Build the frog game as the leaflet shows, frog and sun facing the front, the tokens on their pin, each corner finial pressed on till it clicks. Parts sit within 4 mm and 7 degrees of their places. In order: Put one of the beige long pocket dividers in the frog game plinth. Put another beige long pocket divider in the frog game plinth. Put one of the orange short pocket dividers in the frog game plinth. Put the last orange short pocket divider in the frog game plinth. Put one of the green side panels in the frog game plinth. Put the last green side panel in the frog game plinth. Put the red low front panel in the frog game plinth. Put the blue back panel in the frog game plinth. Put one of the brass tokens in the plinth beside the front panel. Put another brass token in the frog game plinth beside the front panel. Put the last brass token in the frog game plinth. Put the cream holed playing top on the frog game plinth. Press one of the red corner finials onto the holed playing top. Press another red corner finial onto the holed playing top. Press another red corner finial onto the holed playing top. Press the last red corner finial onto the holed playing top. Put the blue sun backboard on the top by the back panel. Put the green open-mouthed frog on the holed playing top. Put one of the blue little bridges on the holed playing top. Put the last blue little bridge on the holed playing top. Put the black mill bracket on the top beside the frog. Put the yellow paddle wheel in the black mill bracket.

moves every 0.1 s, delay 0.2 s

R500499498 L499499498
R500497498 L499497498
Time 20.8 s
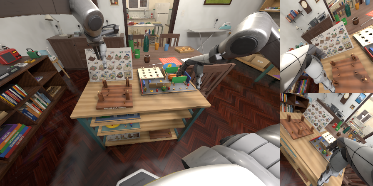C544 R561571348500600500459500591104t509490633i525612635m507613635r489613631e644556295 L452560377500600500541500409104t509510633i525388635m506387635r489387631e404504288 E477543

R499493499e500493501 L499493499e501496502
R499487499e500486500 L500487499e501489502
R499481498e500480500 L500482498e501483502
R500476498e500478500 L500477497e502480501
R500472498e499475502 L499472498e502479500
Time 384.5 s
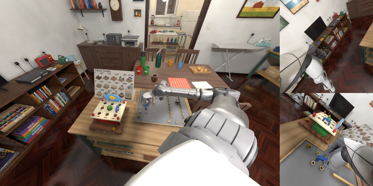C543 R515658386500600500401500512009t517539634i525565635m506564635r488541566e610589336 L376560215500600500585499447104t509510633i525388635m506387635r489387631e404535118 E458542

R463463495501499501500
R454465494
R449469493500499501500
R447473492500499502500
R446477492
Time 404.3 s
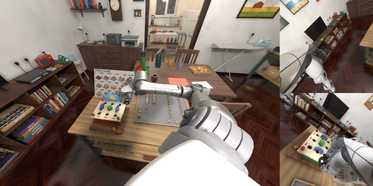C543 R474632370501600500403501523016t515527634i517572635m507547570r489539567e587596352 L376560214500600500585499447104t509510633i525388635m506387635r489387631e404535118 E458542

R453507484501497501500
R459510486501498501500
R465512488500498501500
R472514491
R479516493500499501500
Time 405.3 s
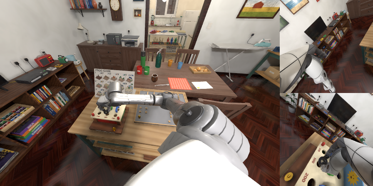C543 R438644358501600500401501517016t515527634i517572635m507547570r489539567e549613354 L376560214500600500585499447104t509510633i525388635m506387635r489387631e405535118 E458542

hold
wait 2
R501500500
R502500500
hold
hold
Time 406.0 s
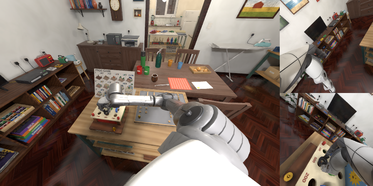C543 R438646358500600500401500517016t515527634i517572635m507547570r489539567e549614353 L376560214501600500585499447104t509510633i525388635m506387635r489387631e405535118 E458542

hold
R502501500
R502503499500500499500
R502503499
R501502500
R501501500
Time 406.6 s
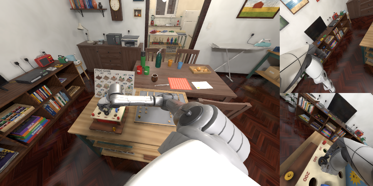C543 R439647358501600500401501517016t515527634i517572635m507547570r489539567e549614353 L376560214501600500585499447104t509510633i525388635m506387635r489387631e405535118 E458542

hold
hold
R501501500
R501503500
R501504500
R501503500
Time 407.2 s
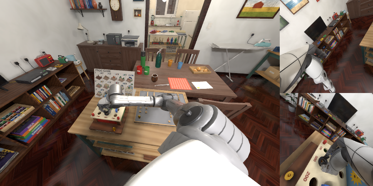C543 R438648358501600500401501517016t515527634i517572635m507547570r489539567e549615352 L376560214501600500585499447104t509510633i525388635m506387635r489387631e405535118 E458542

R502503499
hold
hold
hold
R502499500
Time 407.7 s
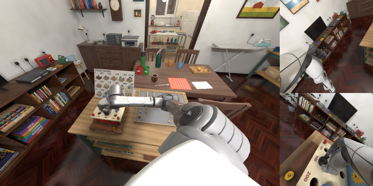C543 R438649358501600500401501517016t515527634i517572635m507547570r489539567e549615352 L376560214500600500585499447104t509510633i525388635m506387635r489387631e405535118 E458542

R502495500
R501493500
R501493500
hold
hold
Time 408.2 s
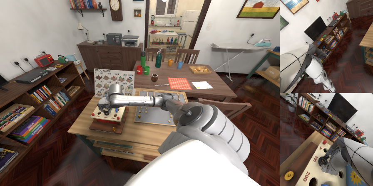C543 R438647358501600500401501517016t515527634i517572635m507547570r489539567e549615352 L376560214501600500585499447104t509510633i525388635m506387635r489387631e405535118 E458542

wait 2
R501500499501500501500
R502501499
R502501500
R501501500
hold
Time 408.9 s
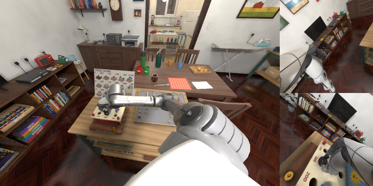C543 R438647358500600501401500517016t515527634i517572635m507547570r489539567e550615352 L376560214501600500585499447104t509510633i525388635m506387635r489387631e405535118 E458542

hold
hold
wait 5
R501502500
R501504500
R502504500
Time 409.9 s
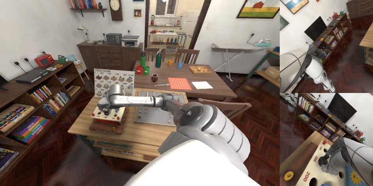C543 R438648358500600501401500517016t515527634i517572635m507547570r489539567e550615352 L376560214501600500585499447104t509510633i525388635m506387635r489387631e405535118 E458542

R502503500
hold
hold
hold
hold
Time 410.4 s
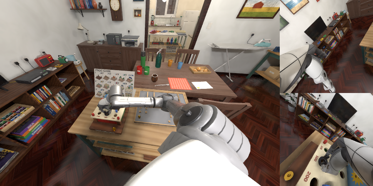C543 R438649358500600501401500517016t515527634i517572635m507547570r489539567e550616352 L376560214501600500585499447104t509510633i525388635m506387635r489387631e405535118 E458542

R502500500
R502502500
hold
R502501499
hold
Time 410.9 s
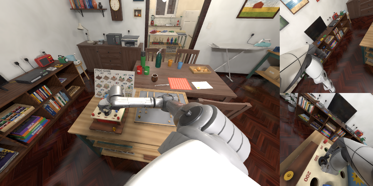C543 R439650358500600501401500517016t515527634i517572635m507547570r489539567e550616351 L376560214501600500585499447104t509510633i525388635m506387635r489387631e405535118 E458542

R502500500
hold
hold
Rt502512497i501487496r500499502
Rt501504499i501495499r500500501
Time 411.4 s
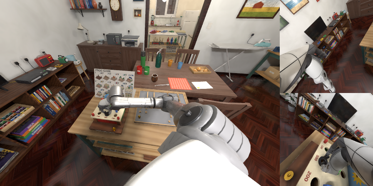C543 R439651358500600501401500517016t515528634i517572635m507547570r489539567e550616351 L376560214501600500585499447104t509510633i525388635m506387635r489387631e405535118 E458542

Rt500499500i501500500r500500499
Ri501500500r500501499
Rt500499500i499500500
Rt500499500i499500500
Rt500497500i500502500
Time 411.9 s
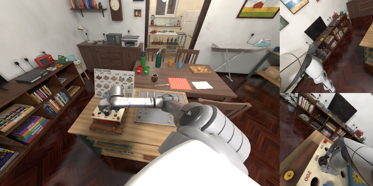C543 R439651358500600501401500517019t515526634i517574636m507547570r489539567e550616351 L376560214501600500585499447104t509510633i525388635m506387635r489387631e405535118 E458542

Rt499495500i500506500m500500503r500501501
Ri500507499m500500506r500502503
Ri500504500m500500507r500503503
Ri500501500m500500506
Rm500500504r500502501
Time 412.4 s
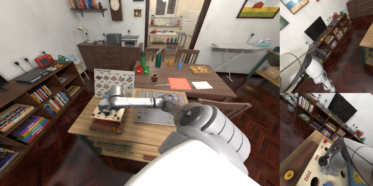C543 R439651358500600501401500517026t514521634i516581635m507547575r489541569e550616351 L376560214501600500585499447104t509510633i525388635m506387635r489387631e405535118 E458542

Rr500501501
hold
hold
R502491500499500500500t501503500i500497500
R505481501t501507500i500493500
R514474503496500501500t502509500i500490500
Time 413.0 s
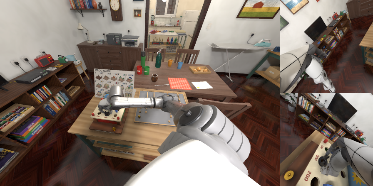C543 R439650358500600500401500517027t514521634i517581635m507547580r489543571e550616351 L376560214501600500585499447104t509510633i525388635m506387635r489387631e405535118 E458542

R525472506492499502500t500501500i500498500
R539478511489499502500t500505499i500494499m500500499r500500499
R549488514487499502500t500499500i500498500m500500501r500500501
R551498514485499502500t500503500i499496500r500500501
R550505514484499502500t500502501
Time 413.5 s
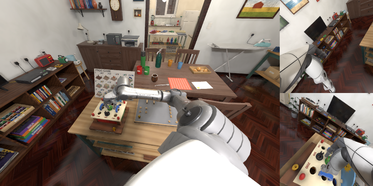C543 R451638361498599488401500516015t515529634i517572635m507547579r489543571e560608355 L376560214501600500585499447104t509510633i525388635m506387635r489387631e405535118 E458542

R547510514484499503500i500498500
R545515513484499503500t500501500i501498500r500500499e531493488
R546520514484498502500t500507498i501491498m500500498r500500498e524498488
R547524514483498502500t500501500i499499500m499500500r500500499
R545528513484499502500t500503499i500497499
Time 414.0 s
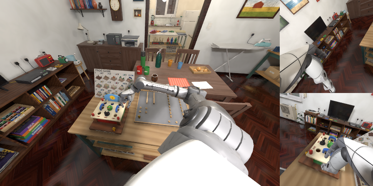C543 R476643367494592460401500513011t515531634i517569635m507547580r489544571e583600351 L376560214501600500585499447104t509510633i525388635m506387635r489387631e404535118 E458542

R542532511485499502500t500498501i500504501m500500501r500500501
R535533509488499501500i500503501
R526531507491499500500
R517528504494499500500
R510524502496499500500
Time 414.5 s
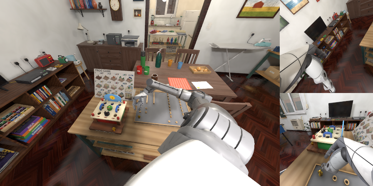C543 R497659373492578438401499512009t516532634i517568636m507547580r489543571e589604346 L376560214500600500585500447104t509510633i525388635m506387635r489387631e404535118 E458542

R505517500
R502510499
R501504500
R501501500
hold
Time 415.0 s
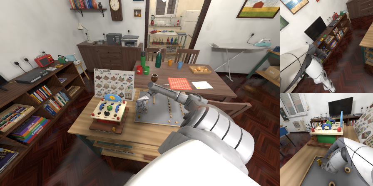C543 R502669374493574433401500511009t516532634i517568636m507547580r489544571e585609344 L376560214500600500585499447104t509510633i525388635m506387635r489387631e404535118 E458542

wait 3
R500499499
hold
R500499499
hold
hold
R499504495
R499509491500501499500
R499510490
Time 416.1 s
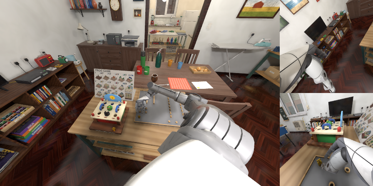C543 R501669374493574434401500511009t516532634i517568636m507547580r489544571e585609344 L376560214500600500585499447104t509510633i525388635m506387635r489387631e404535118 E458542

R500508491
R500506493
R500503496
R500501498
hold
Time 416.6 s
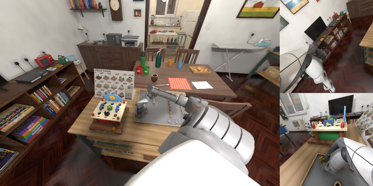C543 R501674370493574434401501511009t516532634i517568636m507547580r489544571e586611342 L376560214500600500585499447104t509510633i525388635m506387635r489387631e404535118 E458542

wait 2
Rt501504500i500495500
Rt501505500i500494500
Rt501505500i501493500
Rt501504500i501493500
Rt501504500i501493500
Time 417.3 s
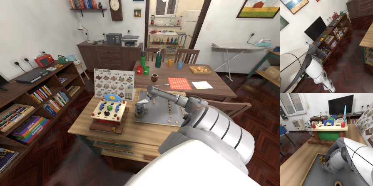C543 R501674369493574434401501511004t516535634i517565636m507547580r489544571e586612342 L376560214500600500585499447104t509510633i525388635m506387635r489387631e404535118 E458542

Rt501504500i501494499
Rt500504500i500496499
Rt500501500
Rt500505498i501492497m500500499r500500499
Rt501510496i502487495m500500496r500500497
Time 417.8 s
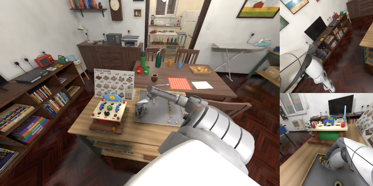C543 R501674370493574434401501511000t517540635i518557636m507547580r489544571e586612342 L376560214500600500585499447104t509510633i525388635m506387635r489387631e404535118 E458542

Rt501514495i503485494
Rt501514495m500500496r500500497
Rt501514495i502487495m500500497r500500497
Rt501514495m500500497r500500497
Rt501510497i501491497m500500497r500500497
